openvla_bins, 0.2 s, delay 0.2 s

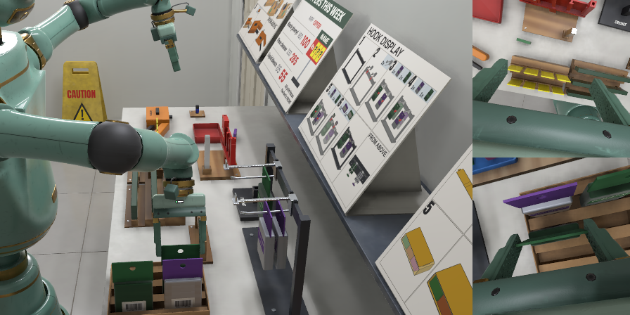R -122 200 1249, 3 100 2, -99 3 -15, 83. L -183 -290 1728, 21 87 45, 14 43 -89, 110. Base. Camera 856, 4 -90 -43

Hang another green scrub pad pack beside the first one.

128 118 124 128 128 128 184 128 128 128 128 128 128 255 128 128 128
